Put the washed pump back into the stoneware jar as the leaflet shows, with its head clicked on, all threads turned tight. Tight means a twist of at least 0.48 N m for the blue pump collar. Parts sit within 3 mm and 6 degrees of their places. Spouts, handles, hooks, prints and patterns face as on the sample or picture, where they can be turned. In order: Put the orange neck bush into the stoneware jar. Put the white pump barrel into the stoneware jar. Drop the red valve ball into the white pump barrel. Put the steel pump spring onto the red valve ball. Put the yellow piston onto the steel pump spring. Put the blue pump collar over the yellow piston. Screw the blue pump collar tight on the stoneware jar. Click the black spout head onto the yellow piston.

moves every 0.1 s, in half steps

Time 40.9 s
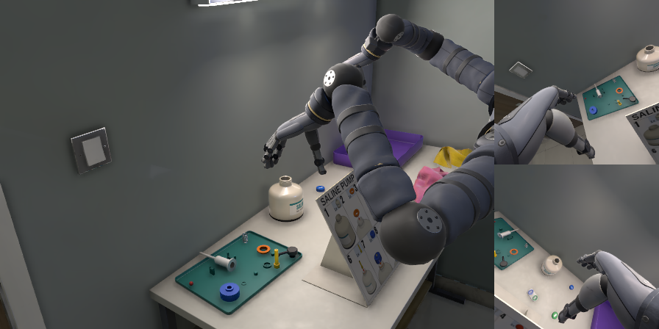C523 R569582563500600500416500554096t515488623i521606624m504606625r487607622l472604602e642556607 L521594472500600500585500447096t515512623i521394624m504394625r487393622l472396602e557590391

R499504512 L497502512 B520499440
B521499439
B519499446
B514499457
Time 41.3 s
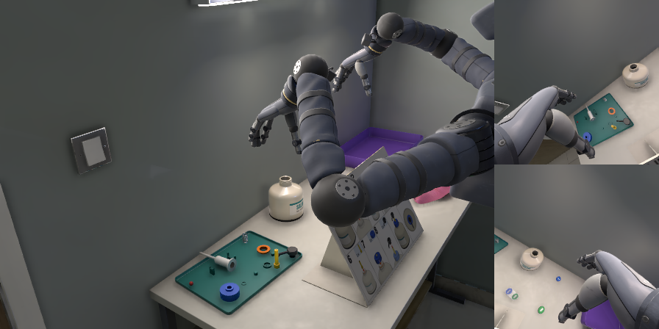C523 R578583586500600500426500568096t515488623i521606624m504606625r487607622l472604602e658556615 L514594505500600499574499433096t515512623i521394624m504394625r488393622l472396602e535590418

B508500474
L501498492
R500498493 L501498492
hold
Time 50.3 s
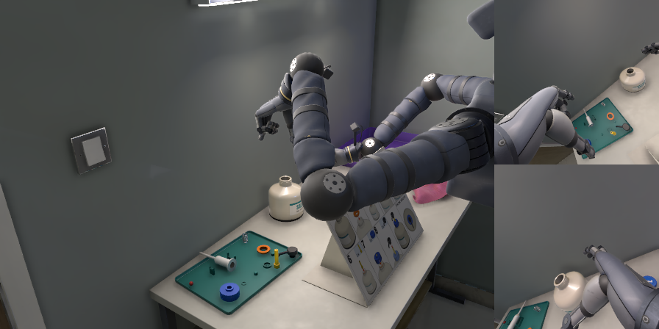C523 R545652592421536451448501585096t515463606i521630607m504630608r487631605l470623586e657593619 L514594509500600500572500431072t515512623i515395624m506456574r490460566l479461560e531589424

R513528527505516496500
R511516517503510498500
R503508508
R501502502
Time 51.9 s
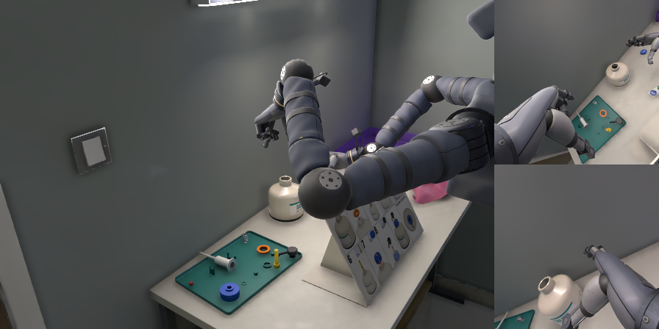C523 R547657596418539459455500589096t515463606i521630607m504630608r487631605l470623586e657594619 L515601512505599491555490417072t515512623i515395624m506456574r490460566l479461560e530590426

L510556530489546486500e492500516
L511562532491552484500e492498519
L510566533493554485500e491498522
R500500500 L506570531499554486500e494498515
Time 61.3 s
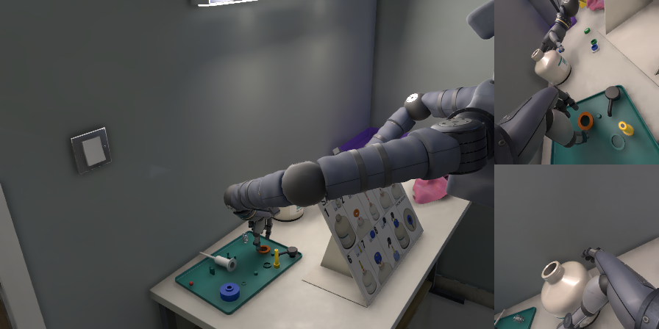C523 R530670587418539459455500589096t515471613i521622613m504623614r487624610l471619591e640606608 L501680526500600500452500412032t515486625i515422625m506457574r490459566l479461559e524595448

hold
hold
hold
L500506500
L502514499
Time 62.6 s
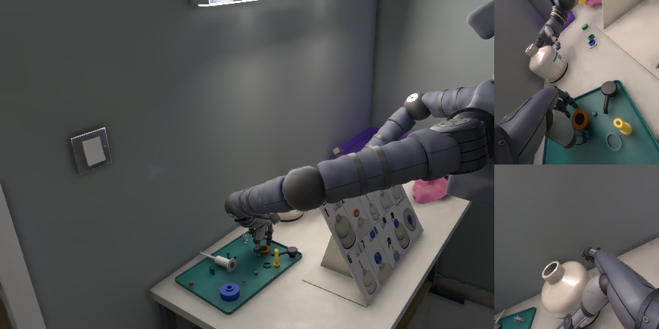C523 R530669587418539459455500589096t515470613i521623613m504623614r487624610l471619591e640606608 L501686526500600500452500412031t515485624i515421625m506457574r490460566l478461560e524599450

Lt500494500
Lt500496500i500504500
Lt500497500i500504500
Lt500497500i500504500
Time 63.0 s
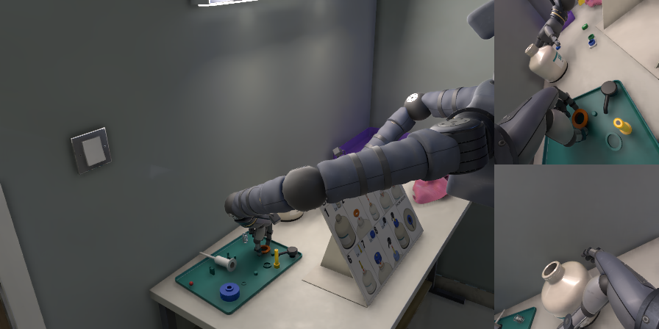C523 R530669587418539459455500589096t515470613i521623613m504623614r487624610l471619591e640606608 L501686526500600500452500412024t515480624i515426625m506457574r490460566l478461560e524599450

Lt499500500i500501500
Lt500497500i500503500r500500499
Lt500492499i500507499m500500497r500500497l501499498
Lt501489498i501511498
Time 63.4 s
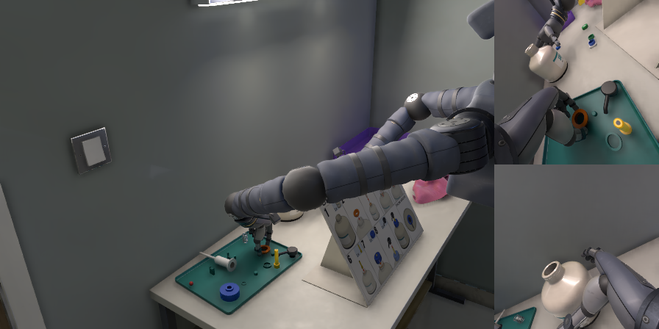C523 R530669587418539459455500589096t515470613i521623613m504623614r487624610l471619591e640606608 L501686526500600500452500412022t515479624i515427625m506457572r490460565l479461559e524599450

Lm500500497r500500497l501499497
Lt501488498i502512498m500500497r500500497
Li501512498m500500497r500500497l500500498
Lm500500497r500500497l500500498
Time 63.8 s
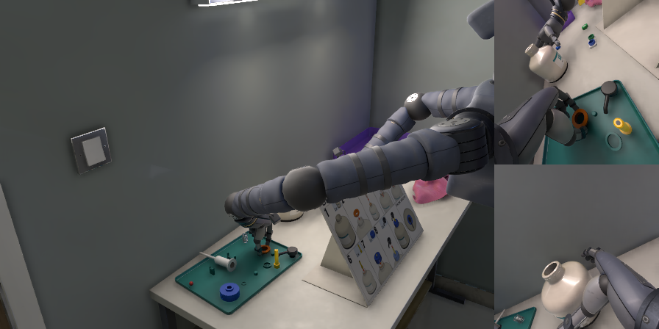C523 R530669587418539459455500589096t515470613i521623613m504623614r487624610l471619591e640606608 L501686526500600500452500412021t515478624i515427625m506457569r490460561l479460556e524599450

Lm500500497r500500497l500500498
L501498502
L501486502m500500497r500499497l500499498
L503472508e498480497
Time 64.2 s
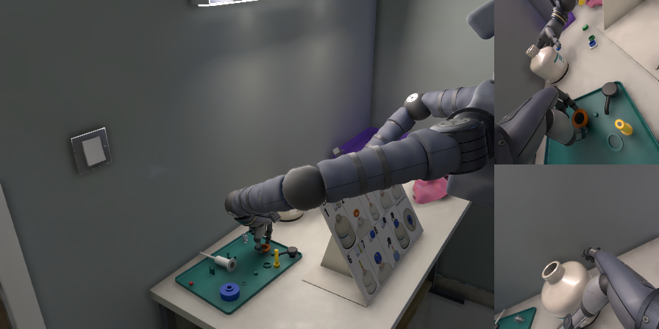C523 R530669587418539459455500589096t515470613i521623613m504623614r487624610l471619591e640606608 L501684526500600500452500412021t516478624i515428625m506456565r490459558l478459553e524598450

L509452526e495470504
L517436545t500489498m500499498r500499499l500499498e494466512
L526430563e494464525
L531434577e495468536
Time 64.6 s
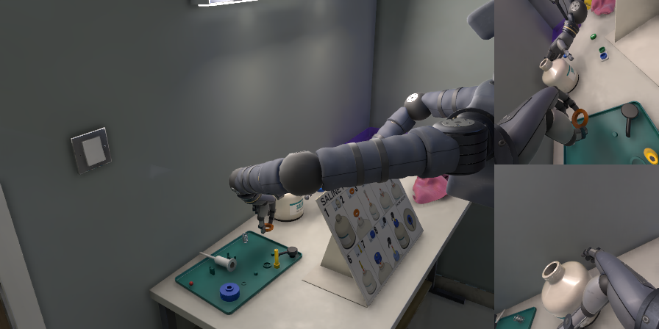C523 R530669587418539459455500589096t515470613i521623613m504623614r487624610l471619591e640606608 L506671537500600500452500412022t515478624i515428625m506456563r490458557l478458551e523591452

L532438581m500499499r499499499e495470549
L530440583e497472552
L531440584e499472558
L533442583e503470560
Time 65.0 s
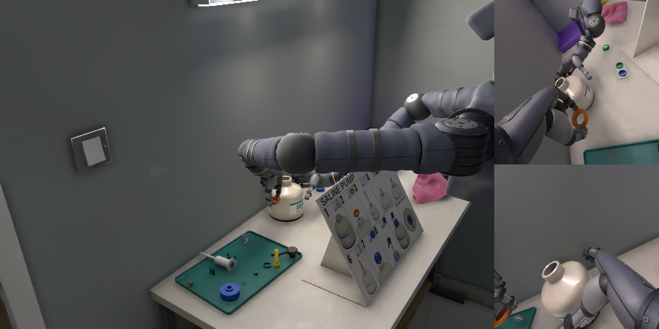C523 R530669587418539459455500589096t515470613i521623613m504623614r487624610l471619591e640607608 L512657556500600500452500412022t515478624i515428625m506455562r490458556l478458551e522585464

L533440583e506472564
L533442583e510474563
L531446584e514478567
L530456583e518484569
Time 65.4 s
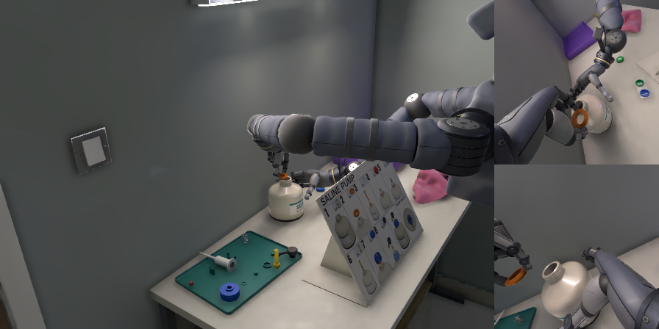C523 R530669587418539459455500589096t515470613i521623613m504623614r487624610l471619591e640606608 L519645574500600500452500412022t515478624i515428625m506455562r490458556l478458551e524579479

L525486569e518494564
L520516550
L509528526
L503524508503500500500
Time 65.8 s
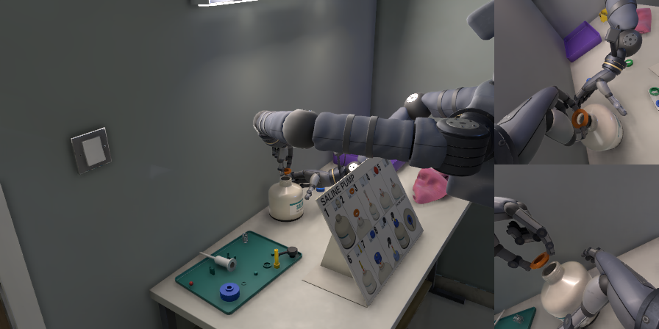C523 R530670588418539459455500589096t515470613i521623613m504623614r487624610l471619591e640606608 L523648584500600500452500412022t515478624i515428625m506455562r490458556l478458551e528580490

L500514500
hold
hold
hold
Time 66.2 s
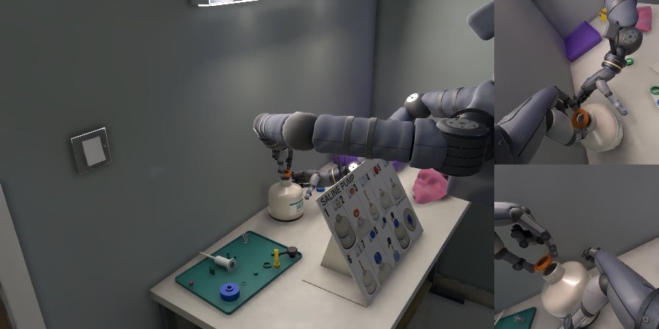C523 R530669587418539459455500589096t515470613i521623613m504623614r487624610l471619591e640606608 L523649583500600501452500412022t515478624i515428625m506455562r490458556l478458551e528582490

hold
hold
L502504499497500500500
L502510499496500501500
L503516500
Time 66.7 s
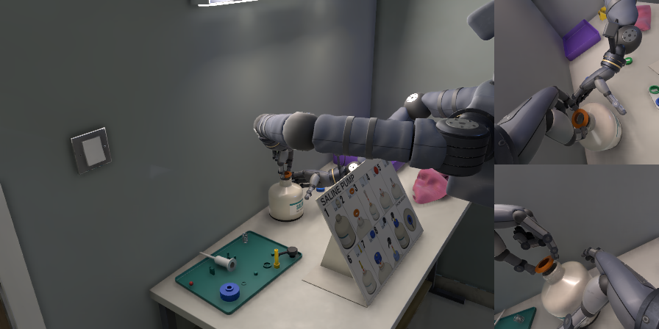C523 R530669587418539459455500589096t515470613i521623613m504623614r487624610l471619591e640606608 L523651583500600499452499412022t515478624i515428625m506455562r490458556l478458551e528582490

L500518500
L500514500
L500510500
hold
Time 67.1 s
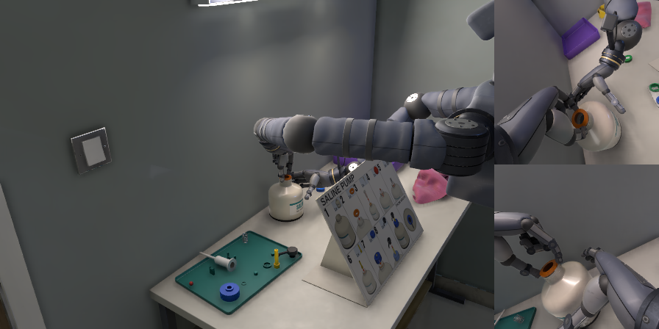C523 R530669587418539459455500589096t515470613i521623613m504623614r487624610l471619591e640606608 L523654583500600499452499412022t515478624i515428625m506455562r490458556l478458551e528584491

Lt499489498i502512498r500499500
hold
hold
Lt500494499i500506499
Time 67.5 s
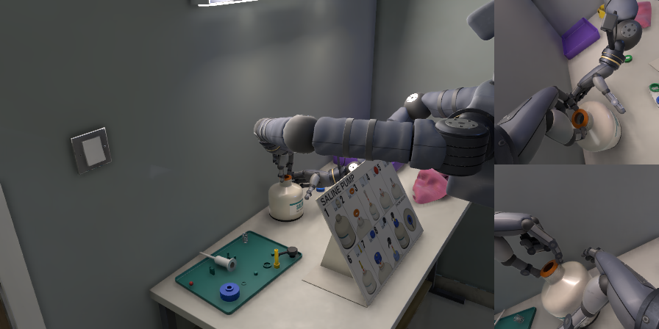C523 R530669587418539459455500589096t515470613i521623613m504623614r487624610l471619591e640606608 L523654583500600499452499412022t514478624i515428625m506455562r490457556l478458551e528584491

Lt501500500i499500500r500501500
Lt501502500i500498500
Lt501503500i500497500
Lt500503500i500497500
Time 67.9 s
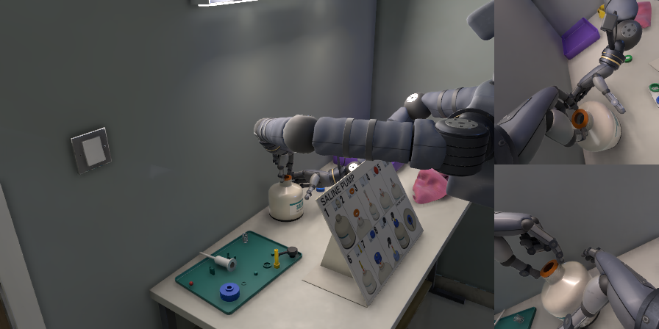C523 R530669587418539459455500589096t515470613i521623613m504623614r487624610l471619591e640606608 L523654583500600499452499412026t515481624i515425626m506455562r490458556l478458551e528584491

Lt500506500i500495500m500501503r500501502l500501501
Lm500501506r500503503l501503503
Lt500503500r500501506l500501504
Lm500500506l500501503
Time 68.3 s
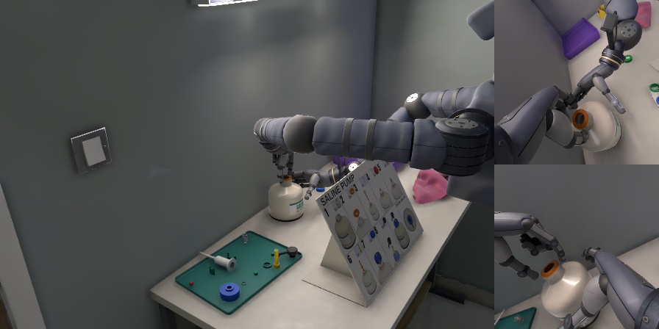C523 R530669587418539459455500589096t515470613i521623613m504623614r487624610l471619591e640606608 L523654583500600499452499412033t515486624i515420626m506456568r490460561l478460554e528584491

Lm500500506r500501503l500500502
Lm500501505r500500502l500500503
Lr500500502
Lr500499503l500500502
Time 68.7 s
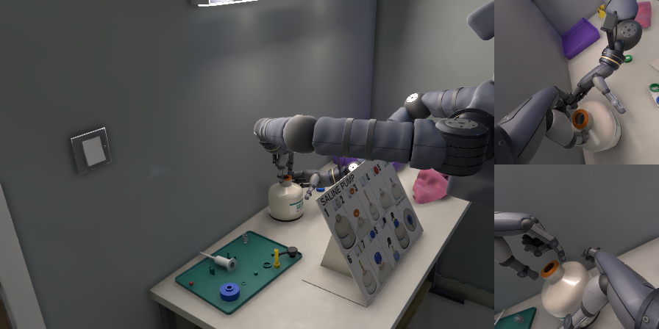C523 R530669587418539459455500589096t515470613i521623613m504623614r487624610l471619591e640606608 L523654583500600499452499412033t515486624i515420626m506457574r490460564l478460557e528584491

Lm500500501r500500502l501500502
Lr500500502
L502494499
L502480499501502502500l500501501
L493466485503502508500t500495500i500505500
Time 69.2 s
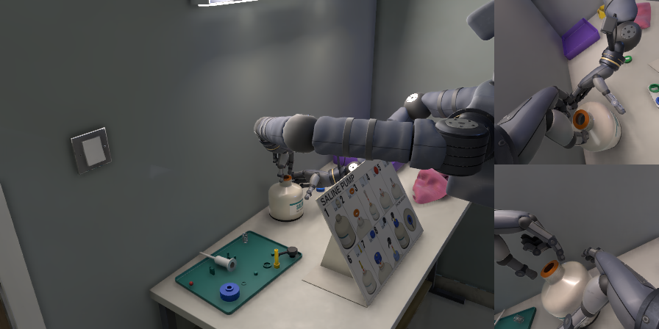C523 R530669587418539459455500589096t515470613i521623613m504623614r487624610l471619591e640606608 L523652583499600499452499412033t515486624i515420626m506457574r490460566l479460559e528583490

L479456463507504512500
L466464438511506514500t500495500i500505500e480468425
L454490420510506513500t500496500i500505500e480488415
L449516410508504511500t500500499i500502500e484504409
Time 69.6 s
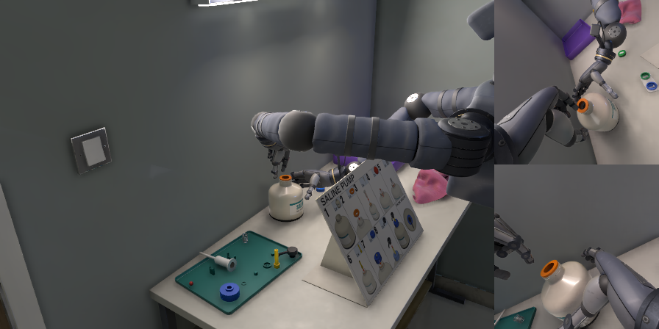C523 R530669587418539459455500589096t515470613i521623613m504623614r487624610l471619591e640606608 L516645571489599506449499414024t515480624i515426626m506457574r490460566l478461560e524577476

L448528412508504511500t500495499i500506499m500500499r500500499l501500499e489512413
L449530413508506511500t500498500i500502500m500499500r500500499l501500500
L449530413506506511500t500497500i500504499m500500499
L451530412506504511500t501494500i501507499m500500498r500500498l500499498
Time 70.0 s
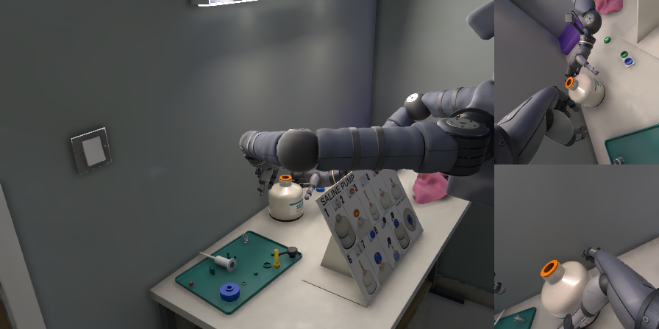C523 R530669587418539459455500589096t515470613i521623613m504623614r487624610l471619591e640606608 L504652552481597512446500416020t515477624i515430625m506456574r490460566l479461559e522582457

L449528413508504511500t500500501i500499500m500500501r500500501l500499500e507520424
L448530412508504511500m500500501r500500501l500500501e513520428
L449530410507504512500t499503500e513520435
L451530412507504512500e515520441
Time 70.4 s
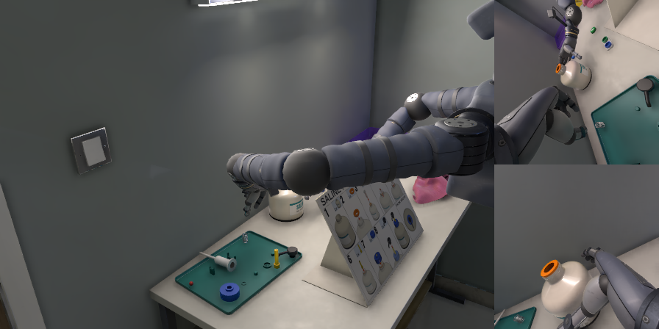C523 R530670587418539459455500589096t515470613i521623613m504623614r487624610l471619591e640607608 L493658533473594519443500418019t515477625i515429625m506457574r490460566l479461560e525586440

L449530413508504511500e516520448
L449532413507504510500
L450536415506504511500
L457540427506504511500
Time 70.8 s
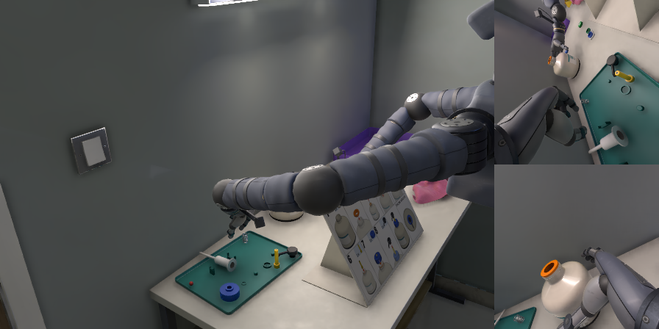C523 R530669587418539459455500589096t515470613i521623613m504623614r487624610l471619591e640606608 L481665514466591525441500420020t515478624i515429625m506457574r490460566l479461560e529591430

L469546446507504510500
L480542467507504510500
L492532486503504508500
L498518497501502504500
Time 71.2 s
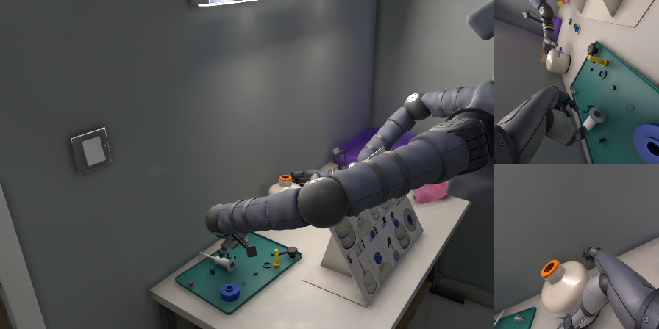C523 R530669587418539459455500589096t515470613i521623613m504623614r487624610l471619591e640606608 L476674506461587530438500421020t515478624i515429625m506457574r490460566l479461560e530596428

L502508499
hold
hold
hold
hold
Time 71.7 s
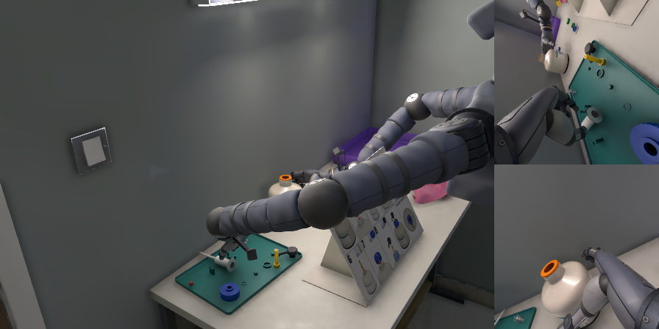C523 R530669587418539459455500589096t515470613i521623613m504623614r487624610l471619591e640606608 L476675506461587530438499422020t515478624i515429625m506457574r490460566l479461560e530596428

L501506502t500498500i500501500
L500514500t501493499i501506499m500500499r500500499l500500499
L500522500t500498500i500501500m500500501r500500499
L499528498503500500500t500494499i500506499m500500499
